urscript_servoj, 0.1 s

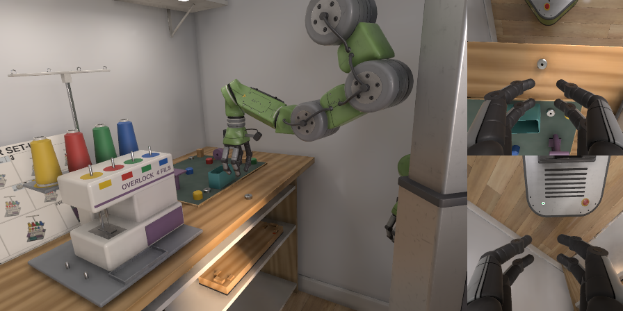R joints -28 -51 48 71 23 -81 -39, 229 -118 649, 0 0 -100, 0 100 0, 40, tips 18 -28 146, 18 28 147, -18 28 147, -18 -28 147. L joints 33 -32 81 58 48 -134 -24, 388 404 904, 2 3 -100, -77 64 1, 33, tips 18 25 146, 18 -24 146, -18 -24 146, -18 24 146. Torso joints 737. Base. Camera -594 520 1236, 96 -10 -27, -13 -99 -7
servoj([-0.4909, -0.8869, 0.8430, 1.2339, 0.4002, -1.4075, -0.6787]) # right
rq_move(175) # right
set_thumb([0.018, -0.028, 0.146]) # right
set_index([0.018, 0.028, 0.147]) # right
set_middle([-0.018, 0.028, 0.147]) # right
set_ring([-0.018, -0.028, 0.147]) # right
servoj([0.5770, -0.5643, 1.4185, 1.0202, 0.8455, -2.3349, -0.4134]) # left
rq_move(188) # left
set_thumb([0.018, 0.025, 0.146]) # left
set_index([0.018, -0.024, 0.146]) # left
set_middle([-0.018, -0.024, 0.146]) # left
set_ring([-0.018, 0.024, 0.146]) # left
set_torso([0.737])
set_base([0.000, 0.000, 0.0000])

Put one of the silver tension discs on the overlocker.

rq_move(174) # right
servoj([0.5558, -0.5770, 1.3434, 1.0493, 0.7900, -2.2426, -0.4434]) # left
rq_move(173) # left
set_thumb([0.018, 0.028, 0.146]) # left
set_index([0.018, -0.028, 0.146]) # left
set_middle([-0.018, -0.028, 0.146]) # left
set_ring([-0.018, 0.028, 0.146]) # left
set_base([0.000, 0.000, -0.0001])
